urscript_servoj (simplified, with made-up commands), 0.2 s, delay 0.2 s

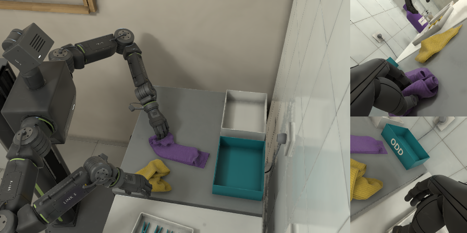R joints 98 92 -90 133 75 -66 36, 418 -321 132, 0 0 -100, 99 15 0, 44, tips 12 11 104, 18 67 105, 3 68 106, -10 68 102, -23 70 92. L joints 79 46 -102 116 47 -14 31, 465 1 17, 17 -39 -90, -39 81 -43, 3, tips 14 -34 103, 18 -50 105, 4 -50 105, -11 -47 103, -23 -47 92. Torso joints 661. Base. Camera 617 -898 1160, -5 66 -75, 100 1 -6
right: servoj([1.7166, 1.6081, -1.5653, 2.3268, 1.3058, -1.1457, 0.6292])
right: rq_move(116)
right: set_thumb([0.012, 0.011, 0.104])
right: set_index([0.018, 0.067, 0.105])
right: set_middle([0.003, 0.068, 0.106])
right: set_ring([-0.010, 0.068, 0.102])
right: set_little([-0.023, 0.070, 0.092])
left: servoj([1.3708, 0.8080, -1.7885, 2.0200, 0.8130, -0.2518, 0.5342])
left: rq_move(245)
left: set_thumb([0.014, -0.034, 0.103])
left: set_index([0.018, -0.050, 0.105])
left: set_middle([0.004, -0.050, 0.105])
left: set_ring([-0.011, -0.047, 0.103])
left: set_little([-0.023, -0.047, 0.092])
set_torso([0.661])
set_base([0.000, 0.000, 0.0000])

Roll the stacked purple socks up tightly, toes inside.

right: servoj([1.7173, 1.6095, -1.5647, 2.3283, 1.3064, -1.1462, 0.6291])
right: rq_move(115)
left: servoj([1.7276, 0.6328, -1.9851, 1.9576, 1.3605, -0.4792, 0.4312])
left: rq_move(255)
left: set_thumb([0.014, -0.043, 0.100])
left: set_index([0.018, -0.043, 0.103])
left: set_middle([0.004, -0.046, 0.103])
left: set_ring([-0.010, -0.044, 0.102])
left: set_little([-0.023, -0.046, 0.092])
set_base([0.000, 0.000, 0.0001])
